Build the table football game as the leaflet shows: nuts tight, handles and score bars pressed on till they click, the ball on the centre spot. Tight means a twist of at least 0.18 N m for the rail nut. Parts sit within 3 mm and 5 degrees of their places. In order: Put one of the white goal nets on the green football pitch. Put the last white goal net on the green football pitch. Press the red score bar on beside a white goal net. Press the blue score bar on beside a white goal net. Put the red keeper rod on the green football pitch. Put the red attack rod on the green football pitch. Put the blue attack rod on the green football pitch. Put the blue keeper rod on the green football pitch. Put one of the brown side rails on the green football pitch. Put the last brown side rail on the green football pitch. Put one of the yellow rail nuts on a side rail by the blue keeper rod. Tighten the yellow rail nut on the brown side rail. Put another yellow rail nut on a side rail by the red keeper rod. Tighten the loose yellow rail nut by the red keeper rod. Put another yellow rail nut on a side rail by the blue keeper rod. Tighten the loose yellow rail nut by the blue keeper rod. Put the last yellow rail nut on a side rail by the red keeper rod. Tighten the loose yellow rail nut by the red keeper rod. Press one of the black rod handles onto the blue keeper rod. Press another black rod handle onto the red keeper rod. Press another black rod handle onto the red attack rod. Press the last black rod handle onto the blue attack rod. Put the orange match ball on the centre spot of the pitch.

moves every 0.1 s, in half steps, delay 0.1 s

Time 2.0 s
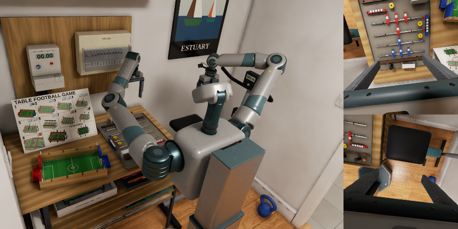C533 R583695610500600500581500558128e657610573 L467706608500600499419499442128e453672527

B517456496
B515462496
B512468497
B509476497
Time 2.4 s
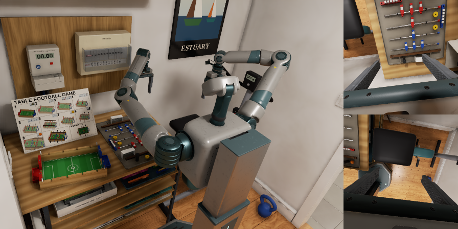C533 R594695625500600500582500557128e670610590 L478706624500600499418499443128e465672546

B506484498
B504491499
hold
hold
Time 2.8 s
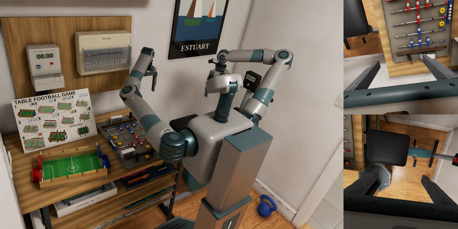C533 R600695632500600500582500557128e675610596 L484706632500600499418499443128e470672554

hold
hold
hold
hold
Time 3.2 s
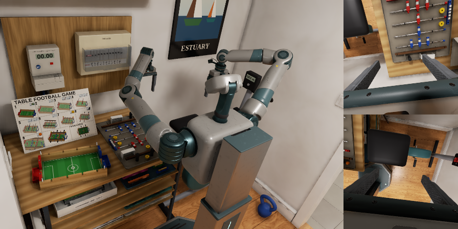C533 R599695632500600500582500557128e675610596 L484706631500600500418500443128e470672554

hold
hold
hold
R499490496e495494505 L499490496e507490503
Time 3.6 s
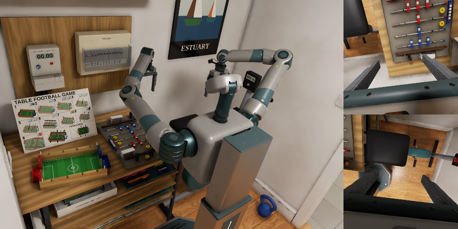C533 R599695632500600500582500557128e675610596 L484706631500600500418500443128e471672554

R502476498e495480505 L502476498e507476503
R500458498e495462505 L501458496e507460503
R499442496e494450503 L501442496e507444503
R499434496e494444503 L499434494e507438505
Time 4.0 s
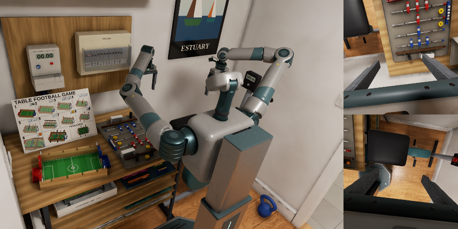C533 R599691632500600500582500557128e675608596 L484702632500600499418500443128e471669554

R499434496e494442503 L499434496e509438505
R500436498e494442503 L499436496e507438505
R500442498e495444505 L499442496e507442503
R499444496e495446505 L499444496e505444503
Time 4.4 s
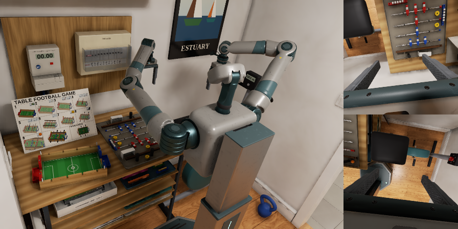C533 R599680632500600500582500557128e675598596 L484692632500600500418500443128e471659554

R499444496e495446505 L499444496e505444503
R499442496e495446505 L499444496e505444503
R499446496e495446507 L499448496e505446503
R499458496e495452509 L499458496e502456502
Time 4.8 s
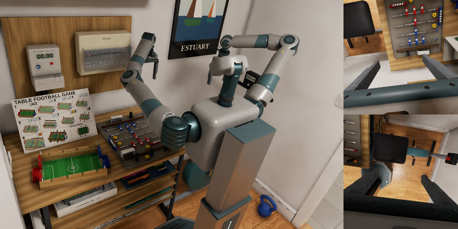C533 R599671632500600500582500557128e675589596 L484683632500600500418500443128e471650554

R499476496
hold
hold
hold
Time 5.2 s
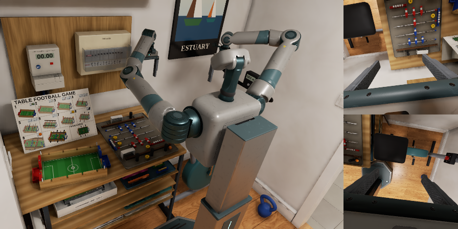C533 R599668632500600500582500557128e675583597 L484679632500600500418500443128e471645554

hold
hold
L505498483500504500500e491498493
L512504470500510500500e475502484
L509526456500524500500e455510472
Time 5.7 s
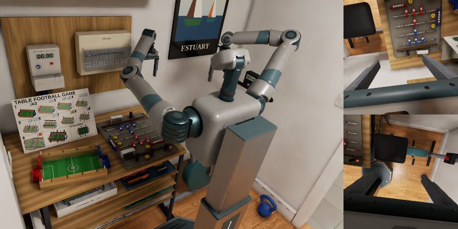C533 R599668632500600500582500557128e675583596 L484679631500600500418500443128e470645554

L504554447500542500500e439518459
L491588445500564500500e427518446
L480618446500582498460e424514441
L466638453500594498460e430530442
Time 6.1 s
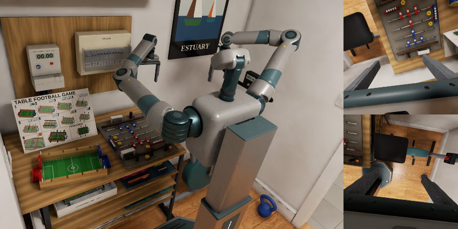C533 R599668632500600500582500557128e675583597 L485686624499600500408499461128e461647548

L455648460500598498460
L449650471500600498460
L445650482500598498462
L438648493500596500500
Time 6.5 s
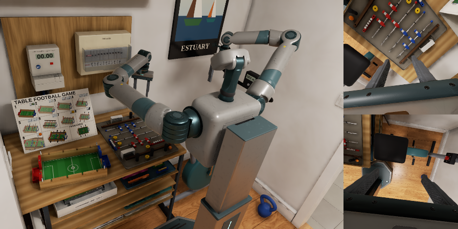C533 R599667632500600500582500557128e675583596 L479710618499600500401499514051e450654538

L434646504500594500500
L428640517502590500500e512562502
L424632530502584500500e526552514
L420612545502568502500
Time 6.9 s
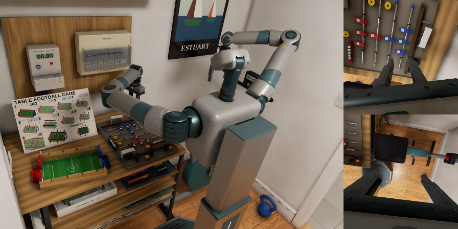C533 R599667632500600500582500557128e676583596 L468734619501600500422501563042e449667536

L423588554502552502500
L438556554502534502500
L454530543
L474512526503508504500
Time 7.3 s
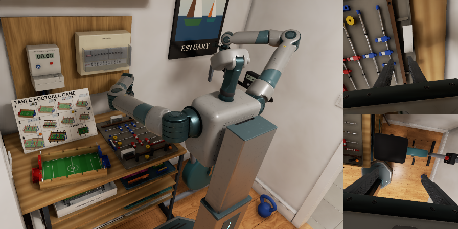C533 R599668632500600500582500557128e676583596 L456751627501600499447501585042e457672542

L488502512
hold
hold
hold
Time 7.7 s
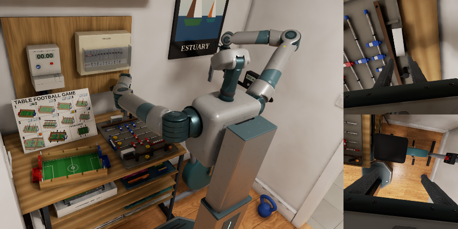C533 R599667632500600500582500557128e675583596 L453752631500600500451500587042e463673546

hold
hold
L501496496
L501494494
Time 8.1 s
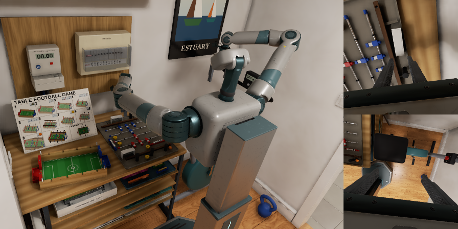C533 R599668632500600500582500557128e675583596 L453752631500600500451500587042e463673546

L501494492
hold
hold
hold
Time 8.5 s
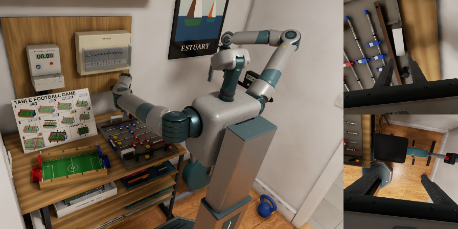C533 R599667632500600500582500557128e675583596 L453752630500600500450500587042e462672546

L490494489
L473494482
L447500470
L431510462502502498500
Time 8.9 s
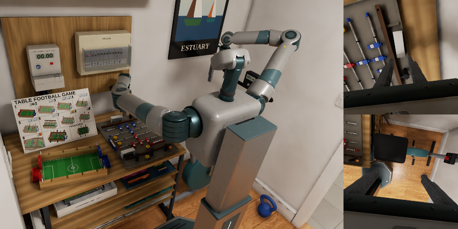C533 R599668632500600500582500557128e675583596 L450751629500600500451500587042e461672545

L440526465
L464538475
L484542488500500500500
L495538495
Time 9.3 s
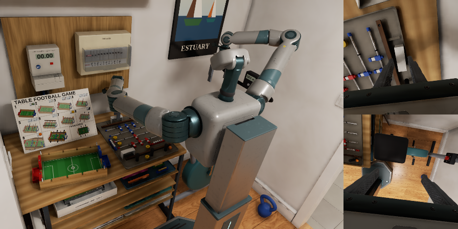C533 R599667632500600500582500557128e675583596 L441756624501600501451500587042e457674541

hold
L499512496
hold
L499500494500500500460
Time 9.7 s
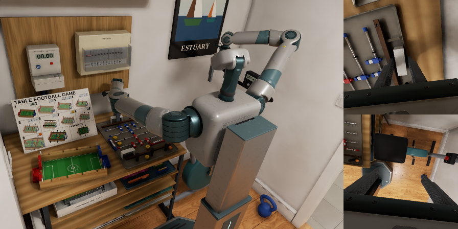C533 R599668632500600500582500557128e676583596 L441760625501600500451500587042e459677542

L501498496500500500460
L501498496500500500463
hold
hold
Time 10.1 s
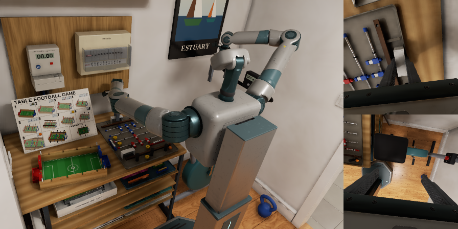C533 R599667632500600500582500557128e676583596 L441761625501600500451500587026e459677542

hold
L499482496
L501468494
L505458483e473478482
L511458466500498500500
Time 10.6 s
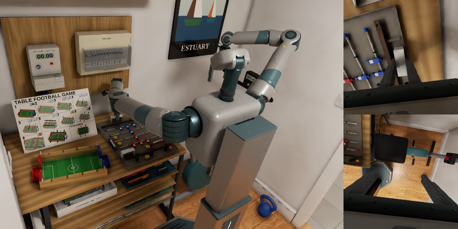C533 R599668632500600500582500557128e676583596 L441759625501600500451500587026e458676541

L508458432500492500500
L501454403500484498500
L484450373500476498500
L468446355499468496500
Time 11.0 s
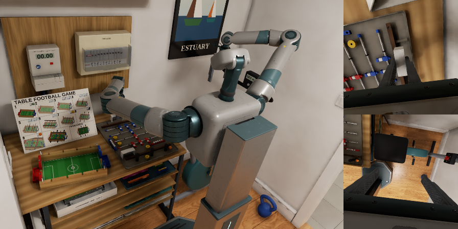C533 R599668632500600500582500557128e676583596 L442752616499600501448499585026e446673531

L452448346499462496500e407476358
L439450343497458496500
L432454345498458498500
L424458348498456498500
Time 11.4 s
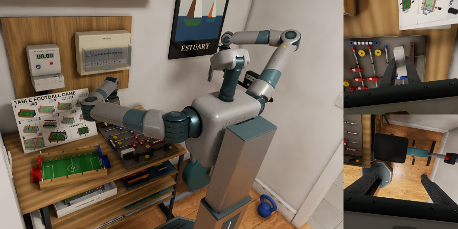C533 R599667632500600500582500557128e676583596 L436744593500600502432499574026e430670507

L418462349498454498500
L414464349498454498500
L412466352498454498500e473474365
L411468354500454498500
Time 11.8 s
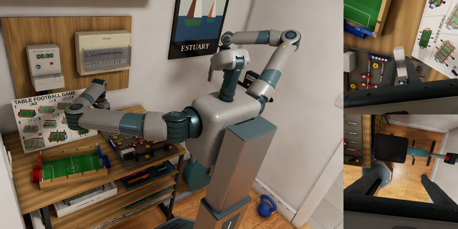C533 R599667632500600500582500557128e676583596 L423738569500600501416500554026e422667483

L409472356500452498500
L407476356500452500500
L405478357498452500500
L401480359498452500500
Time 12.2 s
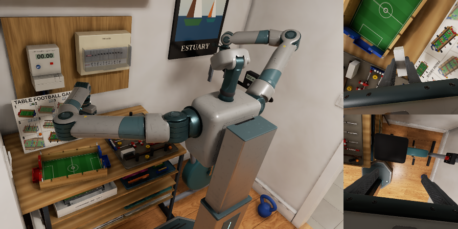C533 R599667632500600500582500557128e675583597 L408733545501600501405500530026e419663460

L401484359498452500500
L401490359498452500500e514478407
L399496360500452500500
L398504362500452500500
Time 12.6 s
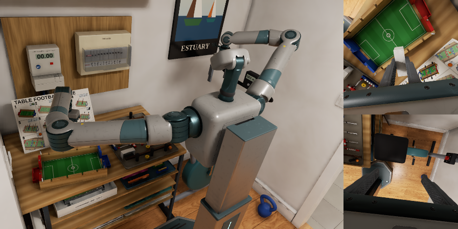C533 R599667632500600500582500557128e675583597 L391731522501600501400501503026e421660442

L398516364500452500500
L401528368498452500500
L409548380498458502500
L424568398498464502500
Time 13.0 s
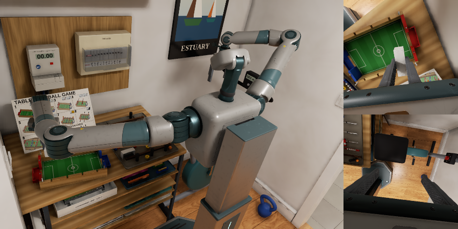C533 R599667632500600500582500557128e675583597 L374733500502600501403502476026e424658431

L447572429498474502500
L469564458
L489542481
hold
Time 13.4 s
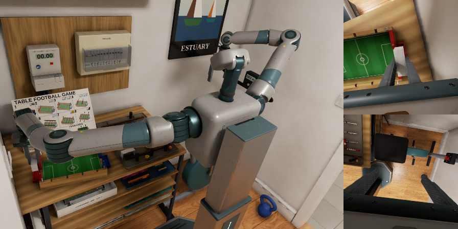C533 R599667632500600500582500557128e675583597 L364744487502600501408502460026e424661429

L502506498
hold
L502498500
hold
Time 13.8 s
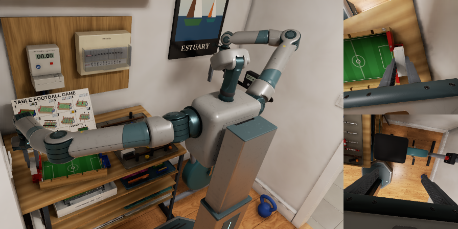C533 R599667632500600500582500557128e675583597 L363747486501600500409501459026e424662429

hold
hold
R504498499 L504496501
L505496503
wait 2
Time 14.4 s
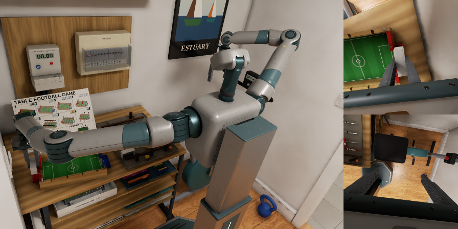C533 R599667632500600500582500557128e675583597 L363747486501600500409501459026e424662429

hold
L500506500502498500500
L498518500504498497500
L500534502506498497500
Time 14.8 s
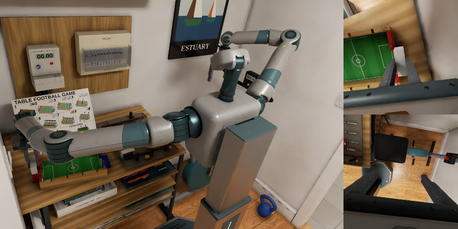C533 R599667632500600500582500557128e675583597 L363748486501600501409501459026e424662429

L505542505506500497500
L507542505
L507536503e498508512
L506528501500500502500
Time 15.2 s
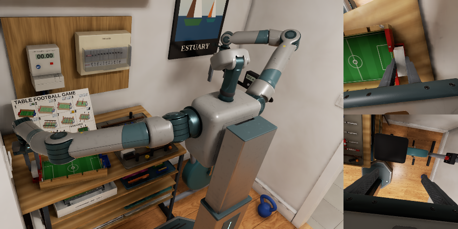C533 R599667632500600500582500557128e675583597 L363755487503600503409504459026e424664431

L504522499499500504500
L504518499497500507500
L504518497
L504518497496500503500
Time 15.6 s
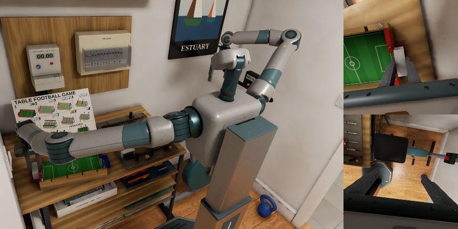C533 R599667632500600500582500557128e675583597 L364758487499600503409501459026e424664431

hold
hold
hold
hold
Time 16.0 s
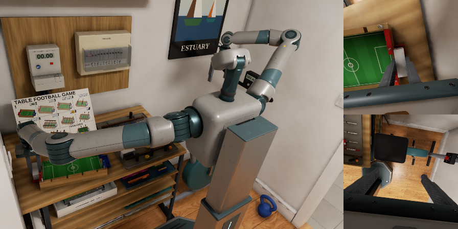C533 R599667632500600500582500557128e675583597 L364759487498600503409499458026e424664430

hold
L500500502
L500492502
L502484502
L502478502
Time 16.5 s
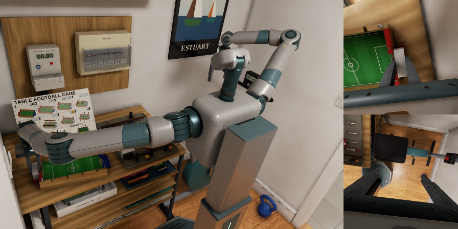C533 R599667632500600500582500557128e675583597 L364758487499600502409500459026e424664431

hold
L504486497
L504492497
hold
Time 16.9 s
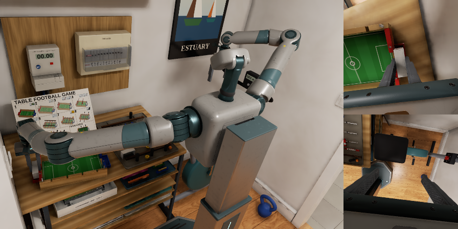C533 R599667632500600500582500557128e675583597 L364756487499600502409500459026e424664430

hold
hold
L504500497501500494500
L505500495502500488500
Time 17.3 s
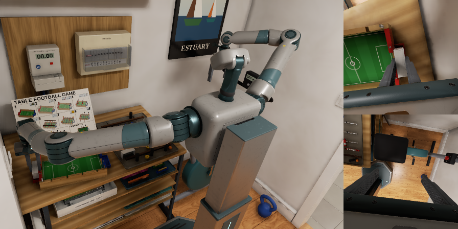C533 R599667632500600500582500557128e675583597 L364756487499600502409500459026e424664430

L505504495503500483500
L503508495503500483500
L504514497503500491500
L504516499500500498500
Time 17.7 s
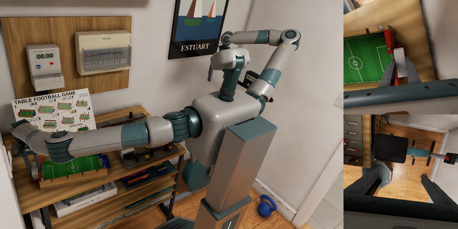C533 R599667632500600500582500557128e675583597 L364757486508600504409509459026e424665433

L504514499499500504500
L504512499497500507500
hold
hold
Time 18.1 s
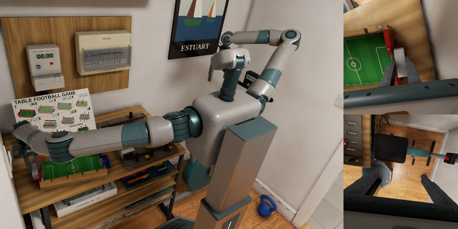C533 R599667632500600500582500557128e675583597 L364759486506600502409506459026e423666434

hold
hold
hold
L502500498
L502492498
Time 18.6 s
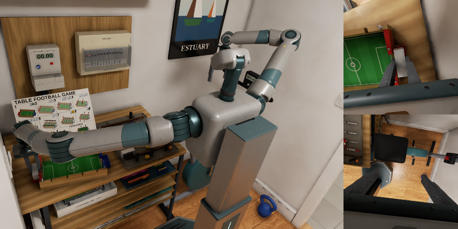C533 R599667632500600500582500557128e675583597 L364759487505600502409506459026e423666434

L502484498
L502478498
L504480499
L504486499
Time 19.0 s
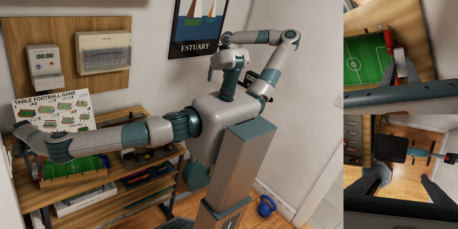C533 R599667632500600500582500557128e675583597 L364758486506600503409506459026e424665433

hold
hold
hold
L502500502503500495500
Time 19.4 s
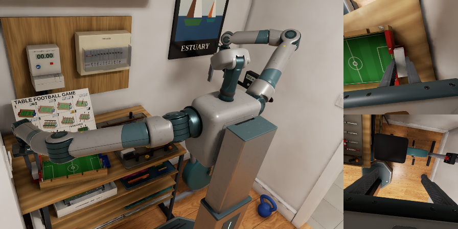C533 R599667632500600500582500557128e675583597 L364756486506600503409506459026e424665433

L504504501505500491500
L504510501503500493500
L504516501500500500500
L504518501499500504500
